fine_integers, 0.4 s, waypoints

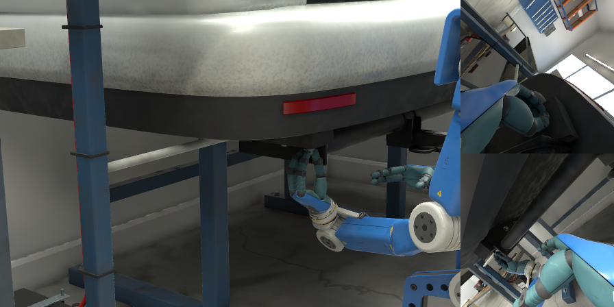R 346 46 97, 12 99 0, 99 -12 0, 96, tips 15 -12 123, 21 106 124, 4 106 125. L 453 245 181, -1 0 100, -24 -97 -1, 10, tips 18 -33 124, 24 -58 124, 6 -58 124. Base. Camera -426 1580 547, 62 -75 -22, -78 -63 -2
34629,4616,9745,-12942,-11444,-12954,9600,1488,-1235,12267,2117,10588,12375,381,10608,12547,45324,24526,18125,-148,-61,28970,964,1838,-3329,12369,2378,-5808,12420,628,-5777,12382,0,0,0

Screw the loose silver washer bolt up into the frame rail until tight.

34627,4645,9752,-12943,-11443,-12953,9600,1488,-1235,12267,2118,10632,12479,380,10608,12547,45272,24508,18167,-23,-25,19630,1258,1738,-3229,12369,2375,-5912,12313,608,-5954,12386,6,2,0
